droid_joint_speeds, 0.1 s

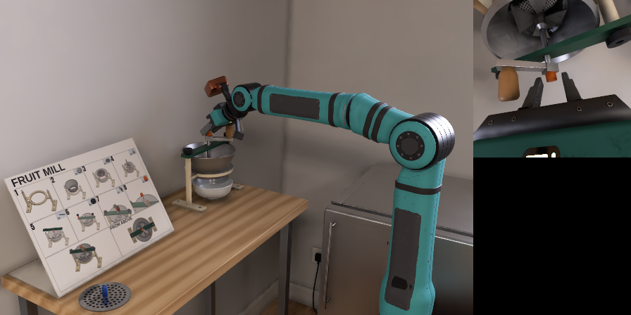R joints 36 -5 97 1 35 0, 649 -420 238, 64 -46 -61, 58 81 0, 38. Camera 319 1207 689, 14 -94 -31, -99 -15 1

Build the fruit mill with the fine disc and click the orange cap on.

[-0.01, -0.11, -0.08, -0.01, 0.20, 0.01, 0.60]
